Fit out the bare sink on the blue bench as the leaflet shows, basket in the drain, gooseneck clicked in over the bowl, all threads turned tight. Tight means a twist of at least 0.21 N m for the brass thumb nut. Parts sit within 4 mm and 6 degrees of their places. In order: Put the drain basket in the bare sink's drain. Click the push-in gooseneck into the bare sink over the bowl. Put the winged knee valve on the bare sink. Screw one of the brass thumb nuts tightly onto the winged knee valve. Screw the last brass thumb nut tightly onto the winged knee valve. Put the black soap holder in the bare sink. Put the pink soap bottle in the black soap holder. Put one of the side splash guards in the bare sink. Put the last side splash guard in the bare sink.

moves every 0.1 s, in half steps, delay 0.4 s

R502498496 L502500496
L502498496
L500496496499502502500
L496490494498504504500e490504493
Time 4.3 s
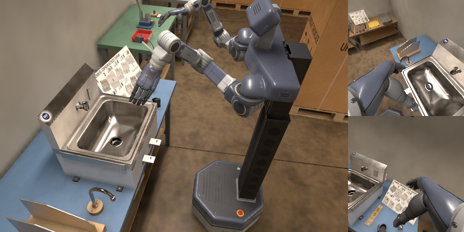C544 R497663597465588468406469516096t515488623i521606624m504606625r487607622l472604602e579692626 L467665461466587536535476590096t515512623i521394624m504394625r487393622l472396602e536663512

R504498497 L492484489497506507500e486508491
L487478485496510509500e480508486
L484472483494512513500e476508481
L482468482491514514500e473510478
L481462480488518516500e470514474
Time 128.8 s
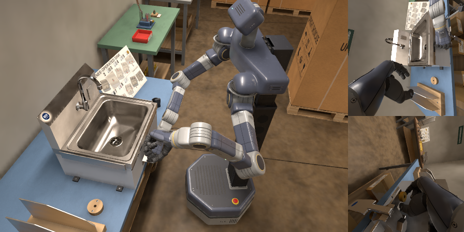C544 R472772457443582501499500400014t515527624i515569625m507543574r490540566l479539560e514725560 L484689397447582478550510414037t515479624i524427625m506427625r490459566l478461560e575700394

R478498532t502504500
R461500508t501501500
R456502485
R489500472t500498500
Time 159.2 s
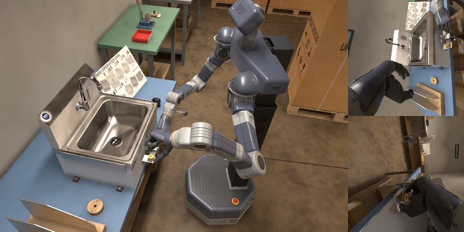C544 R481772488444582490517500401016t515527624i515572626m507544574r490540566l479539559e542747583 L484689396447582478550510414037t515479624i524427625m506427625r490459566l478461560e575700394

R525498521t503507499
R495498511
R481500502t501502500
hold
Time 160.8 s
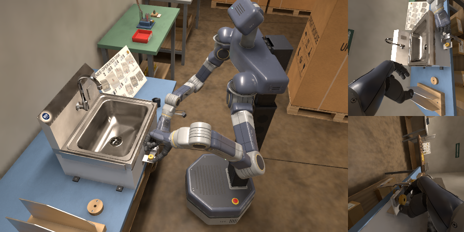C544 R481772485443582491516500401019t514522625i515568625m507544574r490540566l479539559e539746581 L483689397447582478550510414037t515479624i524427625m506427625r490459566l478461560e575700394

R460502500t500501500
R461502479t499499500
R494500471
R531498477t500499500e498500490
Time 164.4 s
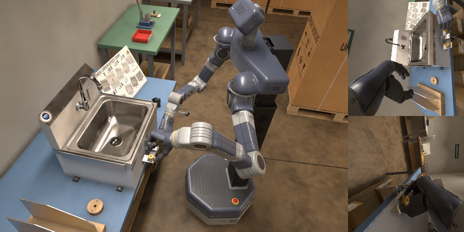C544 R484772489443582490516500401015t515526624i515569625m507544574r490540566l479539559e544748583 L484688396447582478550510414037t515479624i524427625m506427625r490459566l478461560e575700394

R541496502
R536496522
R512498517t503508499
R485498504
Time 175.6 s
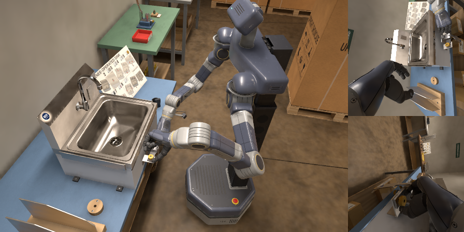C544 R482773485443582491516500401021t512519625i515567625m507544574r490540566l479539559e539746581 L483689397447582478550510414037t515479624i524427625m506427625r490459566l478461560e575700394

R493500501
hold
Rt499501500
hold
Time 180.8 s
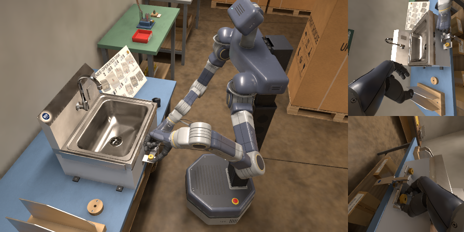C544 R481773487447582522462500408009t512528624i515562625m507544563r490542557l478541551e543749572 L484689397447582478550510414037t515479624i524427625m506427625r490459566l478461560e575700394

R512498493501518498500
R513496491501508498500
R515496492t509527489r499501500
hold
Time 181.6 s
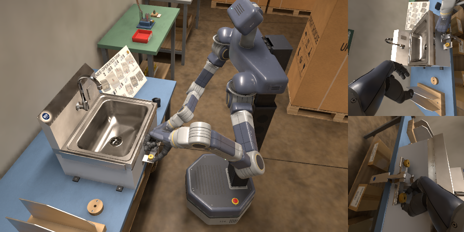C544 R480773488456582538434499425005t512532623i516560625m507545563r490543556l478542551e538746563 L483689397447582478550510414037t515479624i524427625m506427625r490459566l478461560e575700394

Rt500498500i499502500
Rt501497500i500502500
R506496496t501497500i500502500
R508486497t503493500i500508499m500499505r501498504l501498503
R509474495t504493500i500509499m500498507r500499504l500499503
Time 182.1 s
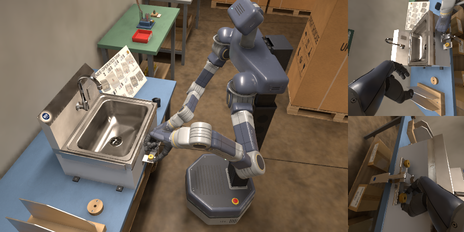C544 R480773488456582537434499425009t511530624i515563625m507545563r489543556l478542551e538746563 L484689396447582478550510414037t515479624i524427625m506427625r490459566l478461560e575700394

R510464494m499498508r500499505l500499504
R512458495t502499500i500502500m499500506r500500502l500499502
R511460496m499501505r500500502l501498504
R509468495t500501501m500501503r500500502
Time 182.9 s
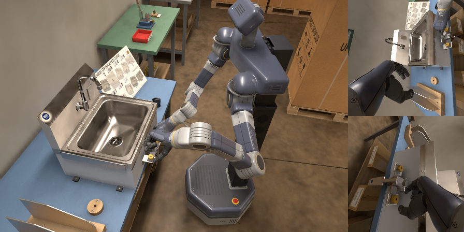C544 R483763485456582537435500424022t515521624i515573625m506543573r490542562l478539557e535744560 L484689396447582478550510414037t515479624i524427625m506427625r490459566l478461560e575700394

Rr500499501
Rt500497501i500505502m500500505r500499501
Rt500487501i502512502m499505523
Rt500475500i505524501m498528544
Rt500471498i505527498m499552545
Rt500478497i506520497m499553528
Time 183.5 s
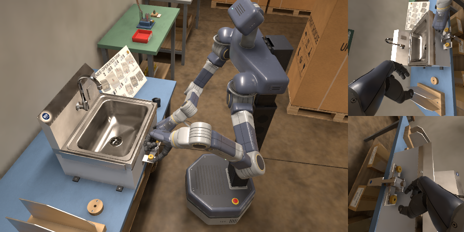C544 R484761484457582537435500424022t515521625i515573625m506544574r490541565l479539559e534743559 L484689397447582478550510414037t515479624i524427625m506427625r490459566l478461560e575700394

Rm502538508
Ri503503499m502518500
hold
hold
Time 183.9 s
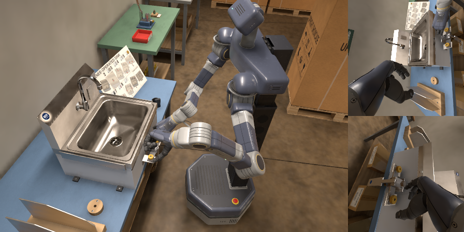C544 R484761484457582537435500424067t515499626i519596627m504566617r490541565l479539559e534743559 L484689397447582478550510414037t515479624i524427625m506427625r490459566l478461560e575700394

R503488504m500501500e493486501 L503488504e500490500
R501472503e493468501 L503472504e500474500
R501460503e498458499 L503460504e497462501
R504460502e501458498 L504458502e497460501
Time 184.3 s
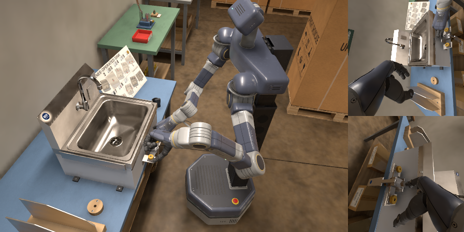C544 R484761484457582537435500424096t515488623i523603625m506605625r490541565l479539559e534743559 L484689397447582478550510414037t515479624i524427625m506427625r490459566l478461560e575700394

R504466502e501464498 L502464501e500466500
R502480501e499478497 L501480503e500480500
hold
hold
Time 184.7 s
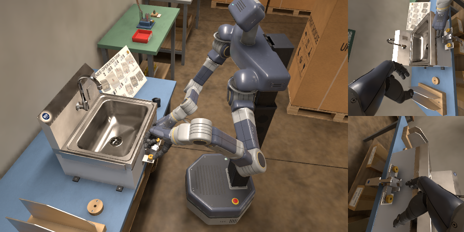C544 R484756485457582537435500424096t515487623i524604625m506606625r490541565l479539559e533737559 L484683397447582478550510414037t515479624i524427625m506427625r490459566l478461560e575695394

hold
L504496502
Rt500501500i500499500m500499500
R508502515497500496500t500509502i500491501m500491500
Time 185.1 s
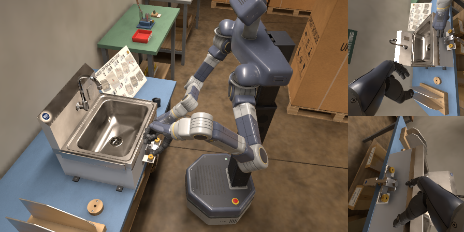C544 R484751484457582537435500424096t515487623i524604625m506606625r490541565l479539559e534733559 L484679397447582478550510414037t515479624i524427625m506427625r490459566l478461560e575690394

R518506531494500490500t500512501i500489500m500488500
R531510551490498484500t500508501m500488500
R539512570485498480500t500505500i500499499m500495500
R544512584484498474500t500502500i500501500m500499500
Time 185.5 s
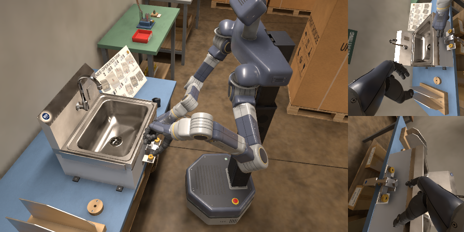C544 R484751485457582537435500424096t515488623i523602625m506606625r490541565l479539559e534733559 L484679396447582478550510414037t515479624i524427625m506427625r490459566l478461560e575690394

R546510589483498472500t500508501i500496501m500497500l500500499
R542508592481498471500t500503500i500497500m500498500l500501500
R535506593479496470500t500507500i500496500m500496500l500500499
R524504596481496471500t500498500i500502500m500499500l500500501
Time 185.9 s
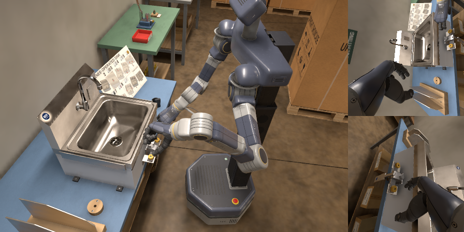C544 R491754497468590528436502423079t515499624i523593625m506593625r490541565l479539559e544739568 L484679396447582478550510414037t515479624i524427625m506427625r490459566l478461560e575690394

R515504601481496471500t500498500i500501500m500501500 L501498503
R506508603481496471500m500501500
R493512606481496471500
R480516606481496471500
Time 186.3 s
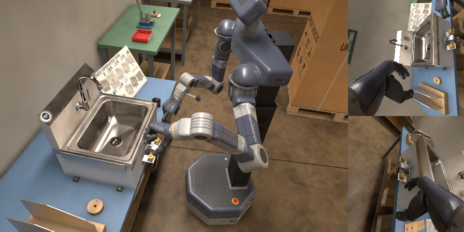C544 R501756516489599512439503421070t515505625i523590626m506590625r490541565l479539559e568744575 L484679396447582478550510414037t515479624i524427625m506427625r490459566l478461560e575690394

R470516603482498473500
R463518600483498476500
R455522596484498479500
R448524593486498482500
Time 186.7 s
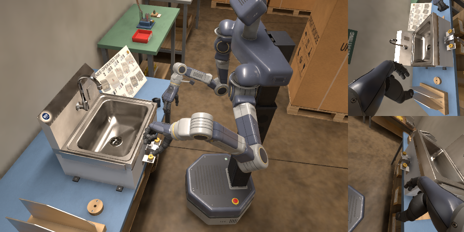C544 R502758538510599497442503419074t515502625i523591626m506591625r490541566l479539560e576744572 L484679396447582478550510414037t515479624i524427625m506427625r490459566l478461560e575690394

R446526589488498483500
R443528586488498483500
R440530582489498486500e424462561
R441532576490498488500
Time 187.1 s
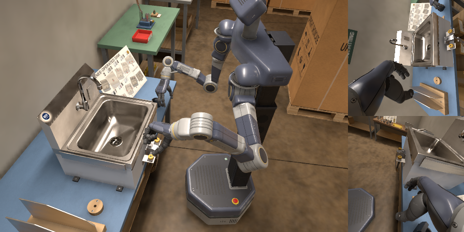C544 R493763560527595484444502417074t515502625i523591626m506591625r490541566l479539560e563743578 L484679397447582478550510414037t515479624i524427625m506427625r490459566l478461560e575690394

R447530568492500489500
R459522551494500490500
R471516537496500494500
R483510521
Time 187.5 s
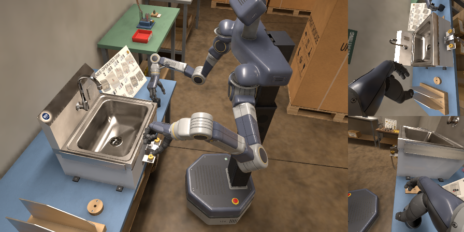C544 R480769578539589476446501416074t515502625i523591626m506591625r490541566l479539560e546737591 L484679397447582478550510414037t515479624i524427625m506427625r490459566l478461560e575690394

R496504509
hold
R502498501
hold
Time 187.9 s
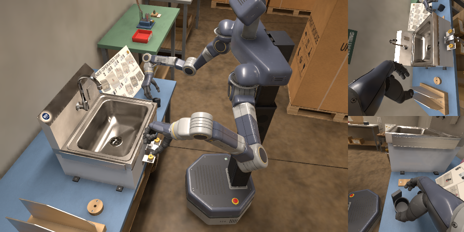C544 R472773588545585471446500416074t515502625i523591626m506591625r490541566l479539560e532726599 L484679397447582478550510414037t515479624i524427625m506427625r490459566l478461560e575690394

R503508499
R506524496
R507534495
R506538496
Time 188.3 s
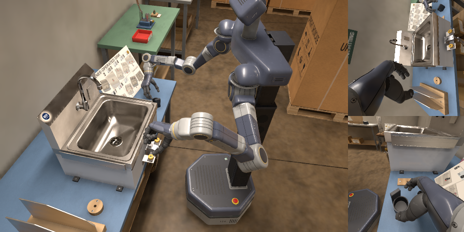C544 R471774589544585472446500416074t515502625i523591626m506591625r490541566l479539560e530725600 L484679397447582478550510414037t515479624i524427625m506427625r490459566l478461560e575690394

R506536496
R506534496
R507530499
R507526499
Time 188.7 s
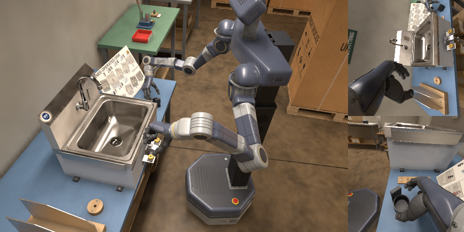C544 R472779588544585472446500416074t515502625i523591626m506591625r490541566l479539560e531725599 L484679397447582478550510414037t515479624i524427625m506427625r490459566l478461560e575690394

R504518500
hold
hold
Rt500499500m500499500
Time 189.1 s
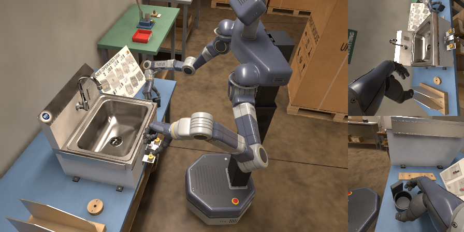C544 R473787587545585472446500416074t515502625i523591626m506591625r490541566l479539560e530725599 L484679397447582478550510414037t515479624i524427625m506427625r490459566l478461560e575690394

Rt500503500i500496500m500495500
hold
Ri500496500m500495500
Rt500503500i500496500m500495500
Rt500503500i500496500m500495500
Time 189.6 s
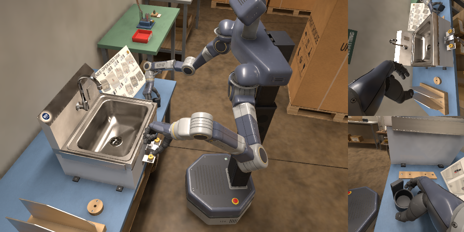C544 R473789587544585472446500416074t515502625i523591626m506591625r490541566l479539560e529725599 L484679397447582478550510414037t515479624i524427625m506427625r490459566l478461560e575690394

Rt500503500i500496500m500495500
Rt500503500i500496500m500495500
Rt500503500i500495500m500495500
Rt500503500i500495500m500495500
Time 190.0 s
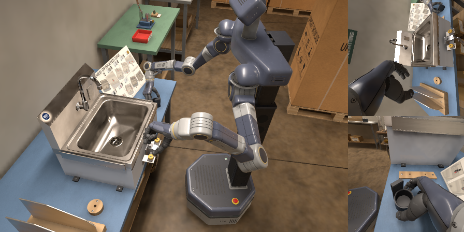C544 R473789587544585472446500416064t515505625i523586626m506584625r490541566l479539560e529725599 L484679397447582478550510414037t515479624i524427625m506427625r490459566l478461560e575690394

Rt500503500i500495500m500495500
Rt500499500i500495500m500501500
Ri500495500m500501500
Rt500502500i500499500m500498500
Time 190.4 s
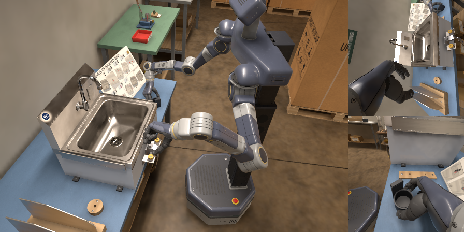C544 R473789587544585472446500416056t515508625i523580626m506579625r490541566l479539560e529725599 L484679397447582478550510414037t515479624i524427625m506427625r490459566l478461560e575690394

Rt500512499i500497499m500493498r500500499l500500498
Rt501521498i500493498m500490497r500500497l501500497
Rt501524497i499490498m500489497
Rr500500497l501501497
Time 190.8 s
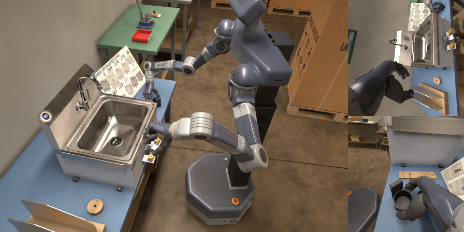C544 R473789587544585472446500416055t515507625i523576626m506578626r490541566l479539560e529725599 L484679397447582478550510414037t515479624i524427625m506427625r490459566l478461560e575690394

Rt502523497i499488498m500488497r500500497
Rl501500498
Rr500500497l500500498
hold
R502486501r500501497l500500498
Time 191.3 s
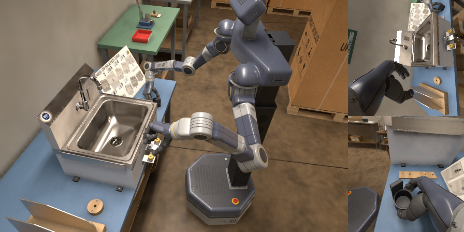C544 R473789587544585472446500416051t515510624i524576625m506576625r490540563l479539557e529725599 L484679397447582478550510414037t515479624i524427625m506427625r490459566l478461560e575690394

R502466501
R499450497r500501498l500501498
R493440492498506499500
R479432483498514499500
R467426473500520500500r500501499l500501499
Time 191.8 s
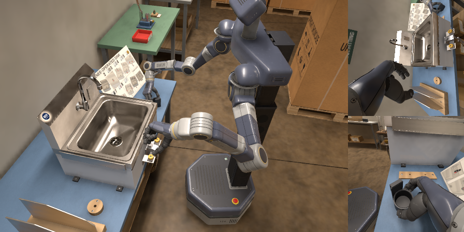C544 R473788587544585472446500416051t515510624i524576625m506576625r490541559l479540554e530725599 L484679397447582478550510414037t515479624i524427625m506427625r490459566l478461560e575690394

R457422466500524500500
R454420462498528499500
R453418459498530499500
R453420459500532500500
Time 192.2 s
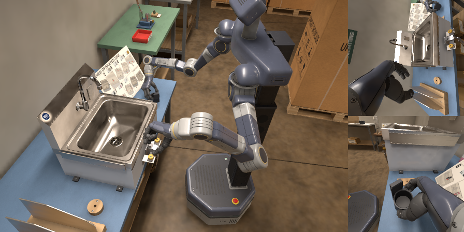C544 R470775585543585469441500419051t515510624i524576625m506576625r490541557l478541552e532728598 L484679397447582478550510414037t515479624i524427625m506427625r490459566l478461560e575690394

R454422458499534502500
R456424454499534502500
R457428452500534500500e486494487
R457432452498536499500
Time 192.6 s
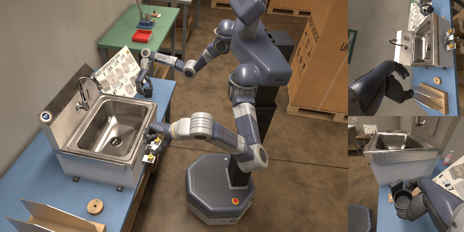C544 R460757576536585461426500433051t515510624i524576625m506576625r490542556l478541551e531728594 L484679397447582478550510414037t515479624i524427625m506427625r490459566l478461560e575690394

R458438453498536499500
R462442455500536500500
R465446454500536500500
R467450453499536502500
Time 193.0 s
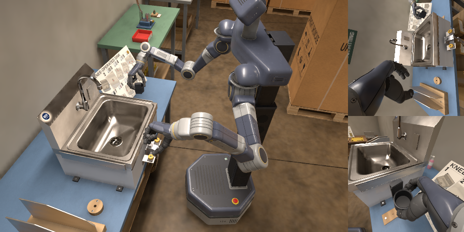C544 R448740566524585454411500454051t515510624i524576625m506576625r490542556l478541551e528727590 L484679397447582478550510414037t515479624i524427625m506427625r490459566l478461560e575690394

R468456456499536502500t503523497i498488498r499501499
R472460457500536500500
R474464458500536500500
R474468458500536500500
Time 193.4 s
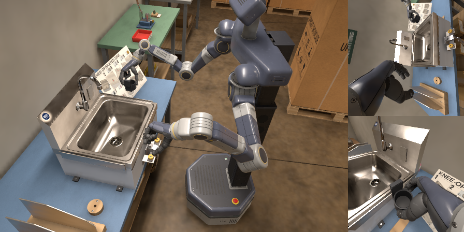C544 R438727555510585448402500481051t515510624i524576625m506576625r490542556l478541551e524725586 L484679397447582478550510414037t515479624i524427625m506427625r490459566l478461560e575690394

R475470461500536500500
R476474462500536500500
R478478463500536500500
R479482465499536502500
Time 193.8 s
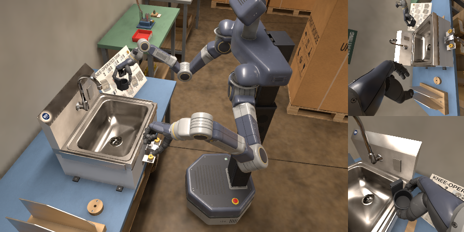C544 R431718545496585448400500509051t517510624i523576625m506575625r490543556l478541551e520723580 L484679396447582478550510414037t515479624i524427625m506427625r490459566l478461560e575690394

R480484468499536502500
R484486470500536500500
R484486472500536500500t500524497
R484488474500536500500
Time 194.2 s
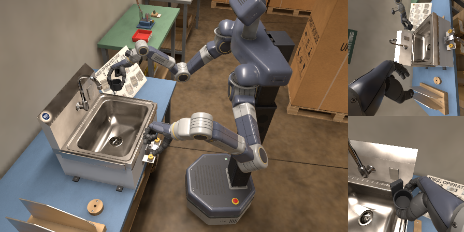C544 R424713536482585451407500536051t517510624i523576625m506575625r490543556l478541551e516719573 L484679396447582478550510414037t515479624i524427625m506427625r490459566l478461560e575690394

R484492474500536500500
R485494477500536500500
R486494482500536500500
R486496487499536502500
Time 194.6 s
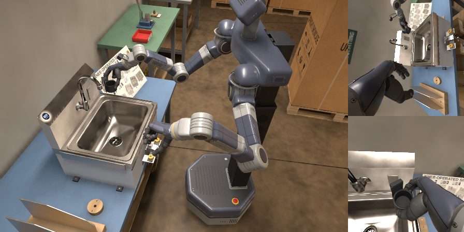C544 R419710529468585458420500560051t517510625i523576625m506575625r490543556l478541551e512714564 L484679396447582478550510414037t515479624i524427625m506427625r490459566l478461560e575690394

R486498489499534502500
R486498491500532500500
R482500496500528500500
R478502500500520500500
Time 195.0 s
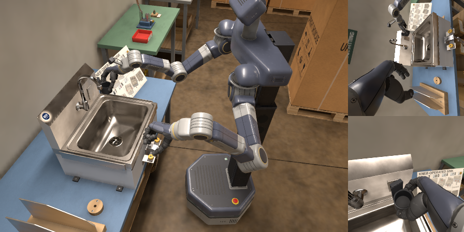C544 R414708524458585468440500580051t516510625i523576625m506575625r490543556l478541551e509707555 L484679396447582478550510414037t515479624i524427625m506427625r490459566l478461560e575690394

R473504505500512500500
R471504508
R480504510
hold
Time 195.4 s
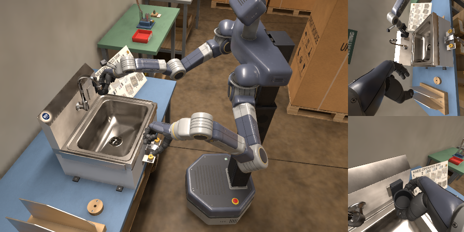C544 R410709522451585479462500592051t516510625i523576625m506575625r490543556l478541551e506696547 L484679396447582478550510414037t515479624i524427625m506427625r490459566l478461560e575690394

R503498504
hold
hold
hold
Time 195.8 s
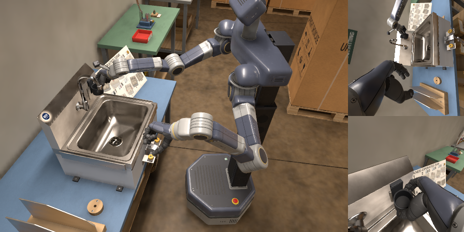C544 R403710523451585482467500594051t516510625i523576625m506575625r490543556l478541551e504688544 L484679397447582478550510414037t515479624i524427625m506427625r490459566l478461560e575690394

hold
hold
R505498504
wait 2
R501498503
R496500505
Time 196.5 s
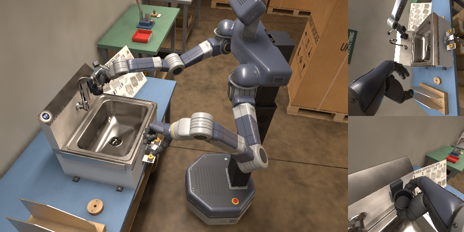C544 R403710523450585482466500594051t516510625i523576625m506575625r490543556l478541551e504688544 L484679396447582478550510414037t515479624i524427625m506427625r490459566l478461560e575690394

R491500505499500497500
R490500506
R493498505
R498504504
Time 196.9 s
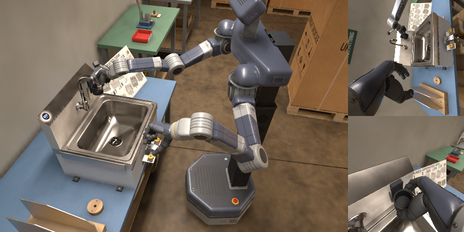C544 R403710523450585482466500594051t516510625i523576625m506575625r490543556l478541551e504688545 L484679397447582478550510414037t515479624i524427625m506427625r490459566l478461560e575690394

R500508504i500490499m500489498
R500512504500498500500
R500514504
R500516504
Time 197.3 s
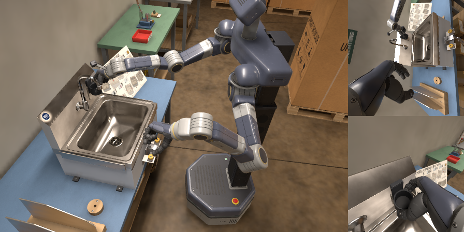C544 R401710523452586482467501594051t515509625i523575625m506575625r490543556l478541551e503683543 L484679396447582478550510414037t515479624i524427625m506427625r490459566l478461560e575690394

R502520505
R503522504
R503520504
R503518504
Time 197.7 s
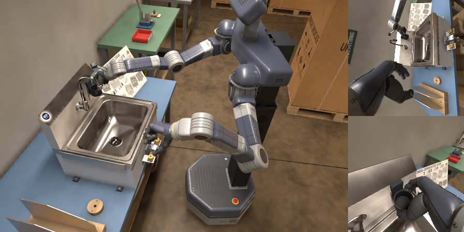C544 R401713523452586482466501594051t515509625i524575625m506575625r490543556l478541551e503684544 L484679396447582478550510414037t515479624i524427625m506427625r490459566l478461560e575690394

R503518504
R503516504
R503514504
R503508504
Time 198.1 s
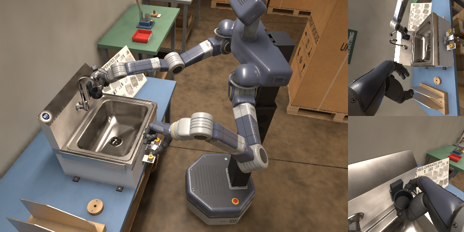C544 R401717523452586482466501594051t515509625i524576626m506575626r490543556l478541551e504686544 L484679397447582478550510414037t515479624i524427625m506427625r490459566l478461560e575690394

R503504504
hold
hold
R503498504t501512499i499495499m500494499
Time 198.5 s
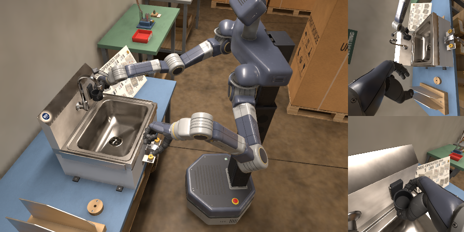C544 R401721523452586482466501594051t515509625i524576626m506575626r490543556l478541551e504688544 L484679396447582478550510414037t515479624i524427625m506427625r490459566l478461560e575690394

R504498506t501500500i499500500m500499500
Rt500498500i500502500m500501500
Rt500498500i500503500m500503500
Rt500497500i501504500m500504500
R505494503t500494500i500511500m500512500r500499502l500499501
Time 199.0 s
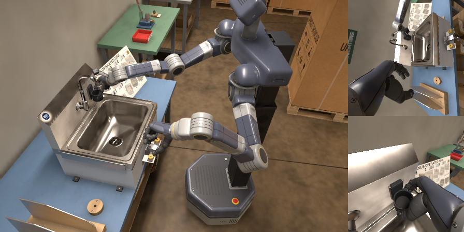C544 R401721523452586482466501594051t515509625i524576626m506575626r490543556l478541551e504688544 L484679396447582478550510414037t515479624i524427625m506427625r490459566l478461560e575690394

R511480505t500493500i500511500m500512500r501497503l501497503
R516464508t500497500r500498506l501498505
R522450510t500502500r500499504l501499503
R525442512t500504500r500500503l500500502
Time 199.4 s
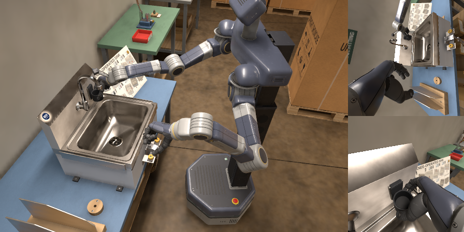C544 R401721524452586482466501594057t515506624i524579626m506578626r490543556l478541551e504689545 L484679397447582478550510414037t515479624i524427625m506427625r490459566l478461560e575690394

R523446511r500500502l500501503
R518456509r500500502
R511476505r500500502l501500504
Rr500500502l500500502
